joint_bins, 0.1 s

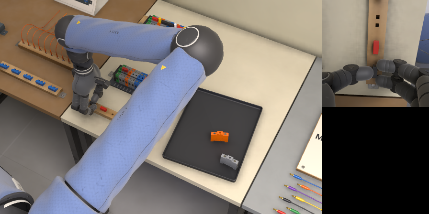R joints 109 -1 -106 112 -69 11 6, 543 203 842, 0 -1 -100, -96 -28 0, 4, tips 0 -15 158, 15 11 159, -15 11 160. Torso joints 573. Base. Camera 27 -706 2181, 40 44 -80, 72 -69 -2

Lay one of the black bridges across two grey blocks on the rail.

131 128 128 128 129 130 129 0 128 128 128 128 128 128 128 128 128 127 128 128 128
